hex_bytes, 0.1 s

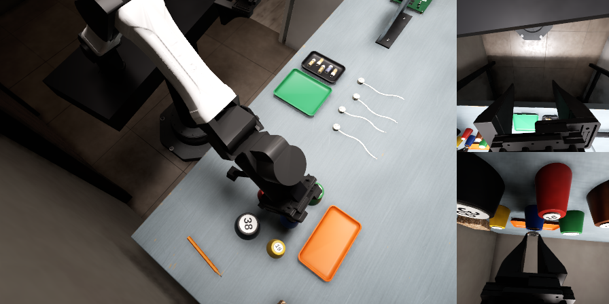R 121 552 100, 63 61 -48, 61 0 79, 21. L -8 504 644, 2 100 -3, 53 2 85, 75. Camera 611, -3 92 40, 100 3 0

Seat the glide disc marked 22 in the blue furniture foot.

80D802805800800800C5A800800800800800800000
